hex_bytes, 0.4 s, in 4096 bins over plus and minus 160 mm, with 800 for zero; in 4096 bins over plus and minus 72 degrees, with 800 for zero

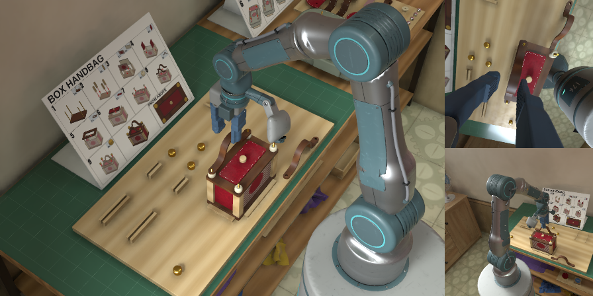R 28 1190 1047, 0 100 1, 81 0 -58, 36. Camera 1404, 0 76 65, 100 0 0

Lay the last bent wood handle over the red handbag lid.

93A8C873980080080098E
